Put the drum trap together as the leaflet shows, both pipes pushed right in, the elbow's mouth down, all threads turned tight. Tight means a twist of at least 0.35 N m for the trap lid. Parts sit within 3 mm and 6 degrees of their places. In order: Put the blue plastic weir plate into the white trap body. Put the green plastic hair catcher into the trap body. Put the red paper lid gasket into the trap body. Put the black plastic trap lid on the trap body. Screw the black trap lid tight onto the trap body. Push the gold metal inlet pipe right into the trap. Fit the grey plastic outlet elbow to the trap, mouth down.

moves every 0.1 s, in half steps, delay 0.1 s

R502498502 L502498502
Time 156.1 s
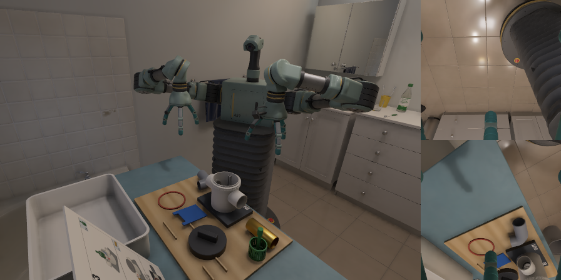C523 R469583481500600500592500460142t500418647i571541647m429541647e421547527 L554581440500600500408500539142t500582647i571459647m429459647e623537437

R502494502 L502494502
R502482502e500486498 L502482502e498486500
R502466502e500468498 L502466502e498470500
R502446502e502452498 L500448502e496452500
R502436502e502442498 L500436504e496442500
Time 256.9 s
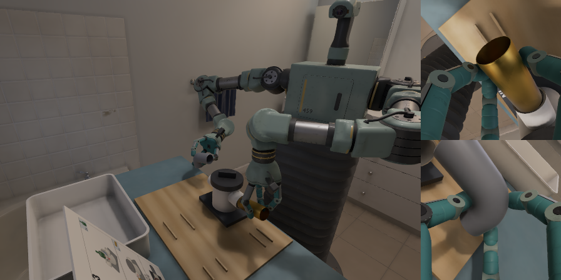C523 R489606443446522419416481551039t500471647i524513646m476513646e493558545 L537605377506599490415500447024t500541647i504493644m491493643e600542359

R518530479525534570500 L497506510513500509500e512530495
R515526483521530562500 L495510512517500511500e514542495
R513518487516522547500 L493512516519500513500e514544495
R509510493510514529500 L491510519517500513500
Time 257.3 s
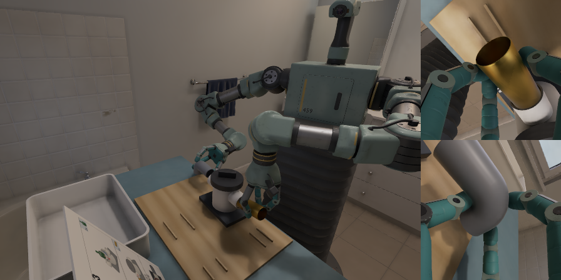C523 R491610440428510431437448558039t500471647i524512646m476513646e496579535 L536607378501600498415500447024t500541647i504493644m491493643e602547358

Rt500514495i495491496m507490496 L488508523515500511500
L488506525511500509500
L488504523510500507500
R502496502 L493502518
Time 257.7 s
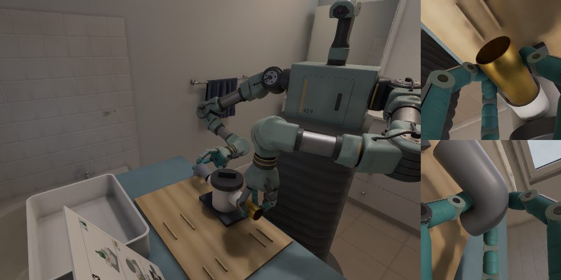C523 R491611440425507434442444559039t500471647i524512646m476513646e498582533 L534609382496600506415500447024t500541647i504493644m491493643e603551358

L497500512
L499498508
hold
hold
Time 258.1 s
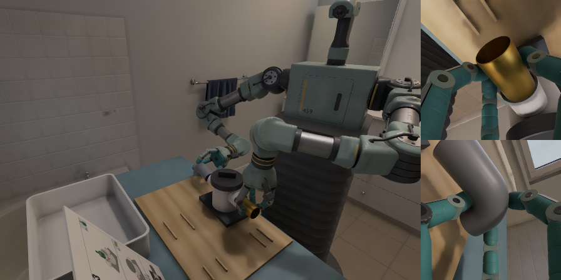C523 R491611440425507434442444559039t500471647i524512646m476513646e498582533 L533609383496600507415500447024t500541647i504493644m491493643e603552358

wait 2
L502496504
hold
R507498492502498494500 Lt500490498i500504498m500502499
R511498483505496488500 Lt500495499i515495502m486494503
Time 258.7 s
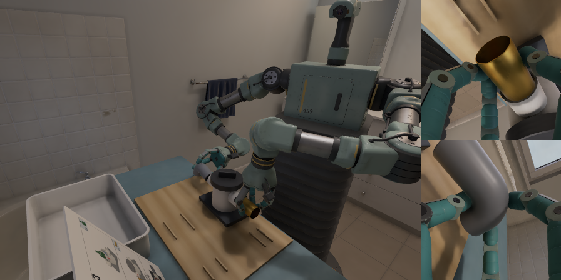C523 R491611440425507434442444559039t500471647i524512646m476513646e498582533 L533609383496600507416500446024t500541647i504493644m491493643e603552359

R516496477505496488500 Lt500499500i528487503m475488504
R516496477e492502475 L502494504t500501500i530486503m474487503
R513494485500498496500e492500477 L504486500t500501500i524489501
R511492491e489494481 L508474497i511495500
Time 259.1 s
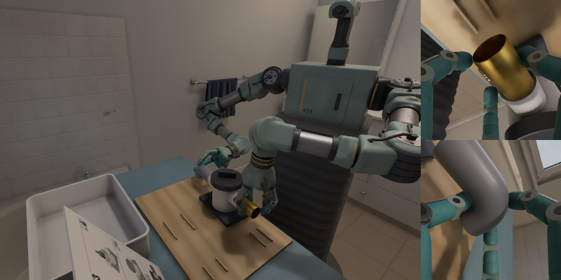C523 R493611436427513433438446557039t500471647i524512646m476513646e497582530 L532609384496600507415500447063t500542647i532480647m467481647e602552359

R506488496 L517458493m497499500
R504486496 L529442492498500500500i500500499
R504488496 L551430492496500498500t500498500i499501500
R506492494498500498500 L571422491492500495500t500499500
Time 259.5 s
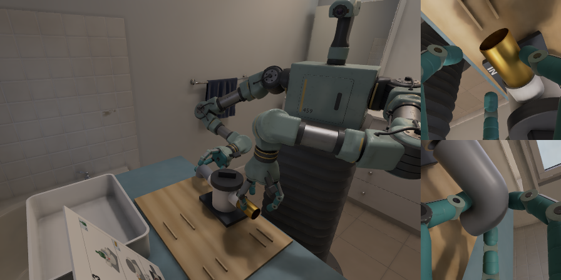C523 R493610436428513432437446557039t500471647i524512646m476513646e496581529 L536601383496600506415500447067t500541647i536479646m464480647e605547356

R509498493492500495500 L587418490492500495500
R511504491488500493500 L593418491492500493500
R513510487485500491500i495492497m507489496 L585426492492500493500
R515514483481500489500 L573438495
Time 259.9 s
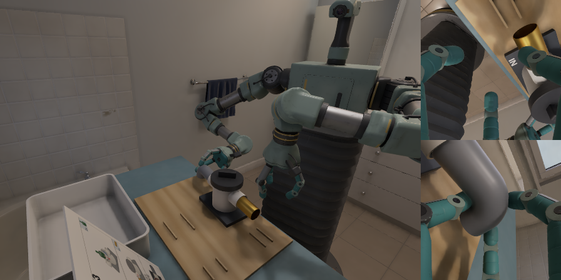C523 R494610434428512432436451559039t500471647i524512646m476514646e496583528 L549589381498600502415500447066t500541647i535480647m464480647e613538351

R518514479481500487500 L550458498496500496500
R518514477483500489500 L528476498
R518510477487500491500
R518508479488500493500
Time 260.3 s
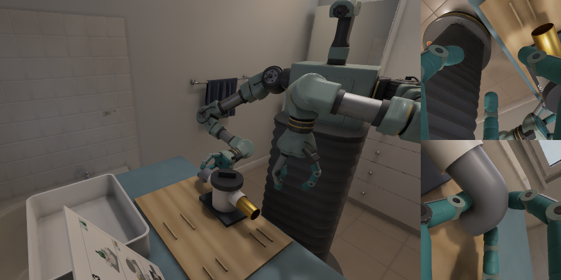C523 R496613431429510431433461563039t500471647i524512646m476513646e498587525 L555584380500600500415500447066t500541647i535480647m464480647e617533349

R515504483
R513500487
R509498491
R507498492
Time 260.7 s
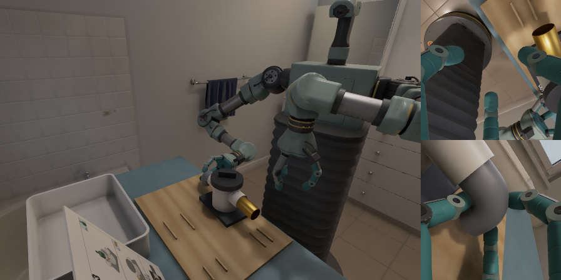C523 R498614428429509430432464565039t500471647i524512646m476513646e500590523 L555584380500600500415500447066t500541647i535480647m464480647e617533349

hold
hold
hold
hold
hold
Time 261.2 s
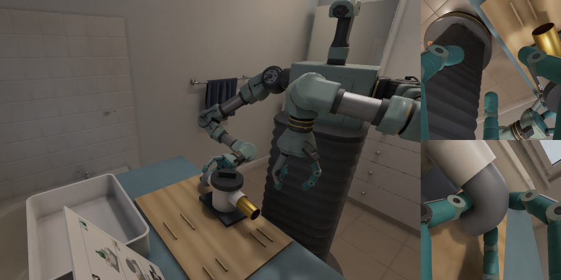C523 R498614428429509431433464565039t500471647i524513646m476514646e500590523 L555584380500600500415500447066t500541647i535480647m464480647e617533349

hold
L506498498
hold
hold
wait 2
